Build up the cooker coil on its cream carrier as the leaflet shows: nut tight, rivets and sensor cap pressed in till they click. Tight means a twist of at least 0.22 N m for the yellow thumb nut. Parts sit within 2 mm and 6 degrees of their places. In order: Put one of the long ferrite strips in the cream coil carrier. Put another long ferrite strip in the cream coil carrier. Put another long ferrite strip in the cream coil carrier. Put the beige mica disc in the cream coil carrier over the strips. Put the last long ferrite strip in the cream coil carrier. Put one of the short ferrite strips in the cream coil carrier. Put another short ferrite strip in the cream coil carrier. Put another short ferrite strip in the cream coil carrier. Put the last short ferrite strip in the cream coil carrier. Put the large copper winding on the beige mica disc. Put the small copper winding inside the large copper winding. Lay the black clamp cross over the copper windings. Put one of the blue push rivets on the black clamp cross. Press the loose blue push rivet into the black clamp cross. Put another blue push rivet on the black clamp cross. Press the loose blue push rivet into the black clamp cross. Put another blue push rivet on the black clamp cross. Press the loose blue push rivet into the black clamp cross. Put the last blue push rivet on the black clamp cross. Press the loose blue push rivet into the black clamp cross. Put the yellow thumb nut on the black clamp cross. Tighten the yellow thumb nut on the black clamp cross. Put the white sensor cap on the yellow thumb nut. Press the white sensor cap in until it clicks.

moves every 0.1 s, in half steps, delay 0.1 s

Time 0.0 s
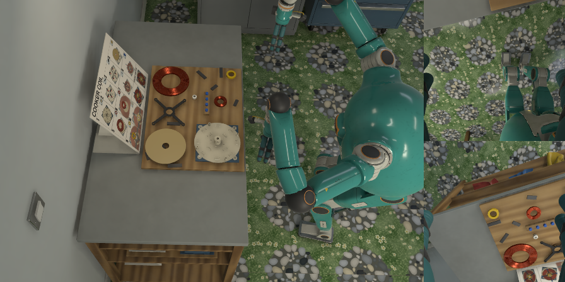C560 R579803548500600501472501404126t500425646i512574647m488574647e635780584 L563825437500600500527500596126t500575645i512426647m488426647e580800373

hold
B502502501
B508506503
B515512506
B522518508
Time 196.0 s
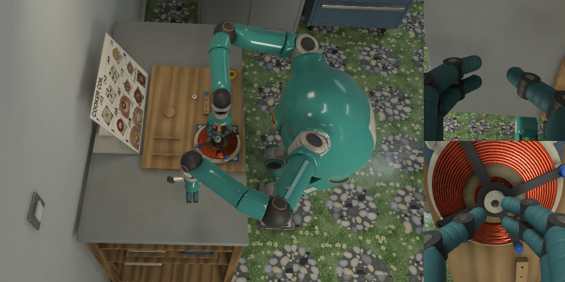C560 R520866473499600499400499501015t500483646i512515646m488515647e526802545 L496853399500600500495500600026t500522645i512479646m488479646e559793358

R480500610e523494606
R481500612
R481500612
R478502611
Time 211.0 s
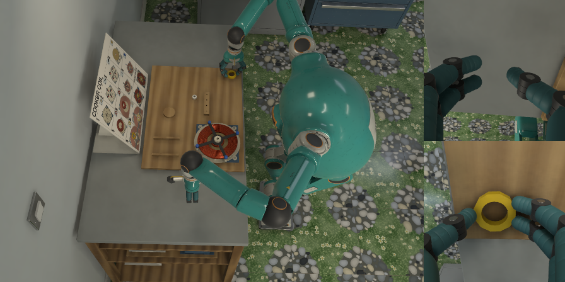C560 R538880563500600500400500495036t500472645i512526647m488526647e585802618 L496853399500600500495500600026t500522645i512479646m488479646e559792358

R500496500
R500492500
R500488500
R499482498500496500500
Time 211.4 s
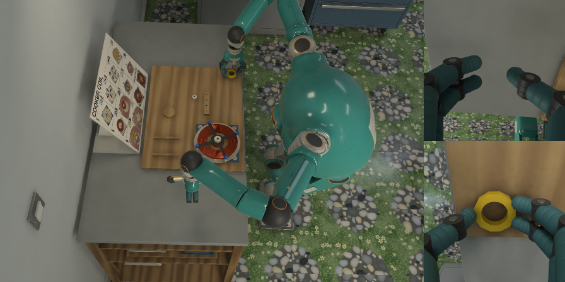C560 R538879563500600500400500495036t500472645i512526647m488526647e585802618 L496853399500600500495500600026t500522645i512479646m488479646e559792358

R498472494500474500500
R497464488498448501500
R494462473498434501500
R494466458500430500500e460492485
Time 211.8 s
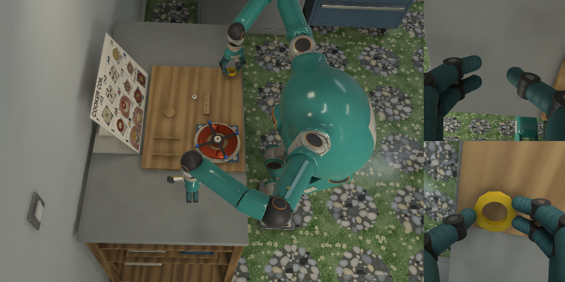C560 R538872561500600499405500468036t500472645i512526647m488526647e586800618 L496853399500600500495500600026t500522645i512479646m488479646e559792358

R490476445500430500500
R488482437500430500500
R487488433500428500500
R487494433498430501500
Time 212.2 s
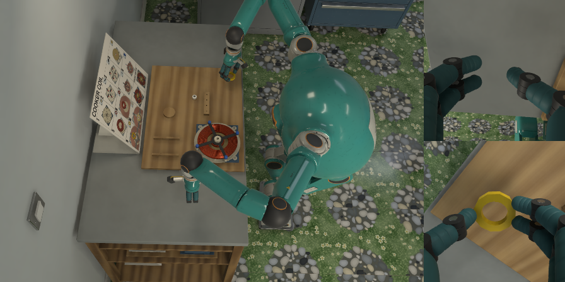C560 R535867548500600500436500423036t500472645i512526647m488526647e574800614 L496853399500600500495500600026t500522645i512479646m488479646e559793358

R489498434498430501500
R489498434498430501500e435502456
R487498433498430501500
R488500431499430502500
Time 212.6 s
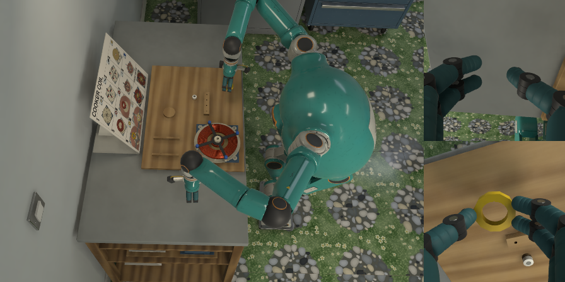C560 R532866533501600500485500401036t500472645i512526647m488526646e558801606 L496853399500600500495500600026t500522645i512479646m488479646e559793358

R489502432499430502500
R489500432498428501500
R487500433500428500500e447508440
R487500433498430501500e454500436
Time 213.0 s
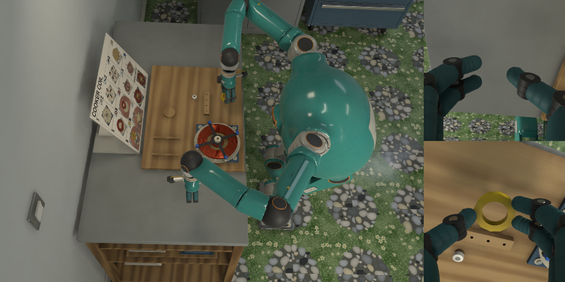C560 R529866518500600500539500408036t500472645i512526647m488526646e545804594 L496853399500600500495500600026t500522645i512479646m488479646e559793358

R489500432498430501500e459502437
R489500432499430502500e461510438
R489502432499428502500e464512435
R487498433498430501500
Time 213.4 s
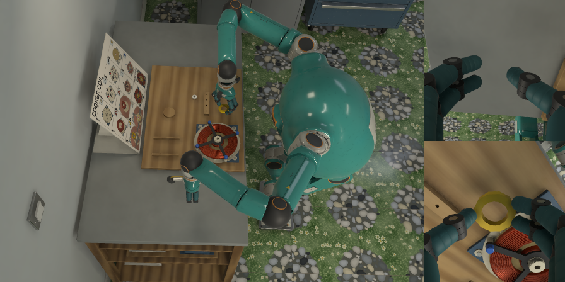C560 R527866503500600500581500441036t500472645i512526647m488526646e535805579 L497853399500600500495500600026t500522645i512479646m488479646e559793358

R487500433498430501500
R487502433499428502500
R487500433499428502500
R489500432498430501500
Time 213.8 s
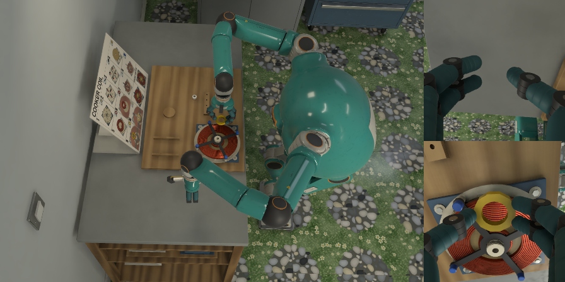C560 R524866488500600500600500492036t500472645i512526647m488526646e528808565 L496853399500600500495500600026t500522645i512479646m488479646e559792358

R489500434498430501500e487502435
R489502441499428502500
R490502451499428502500
R493502460499428502500
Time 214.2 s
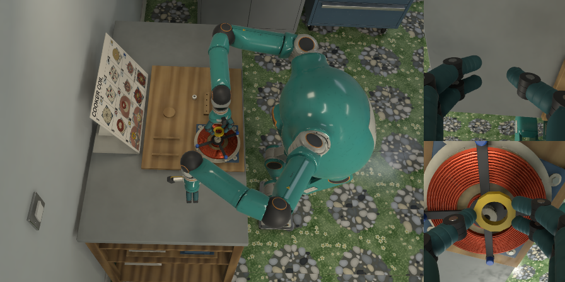C560 R521867474500600500589500545036t500472645i512526647m488526646e525809550 L496853399500600500495500600026t500522645i512479646m488479646e559793358

R495512476498428501500
R499520490498434501500e499510490
R499514498498460501500e499504498
hold
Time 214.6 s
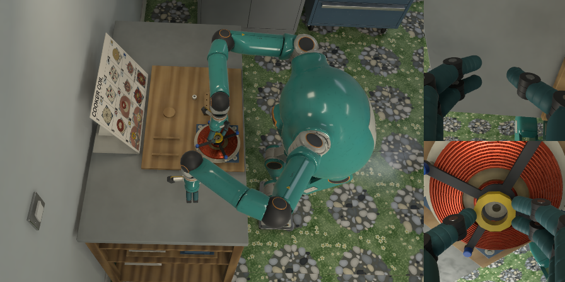C560 R520869470500600500557500582036t500472645i512526647m488526646e525812545 L496853399500600500495500600026t500522645i512479646m488479646e559792358

hold
hold
hold
R502502501
R503504503
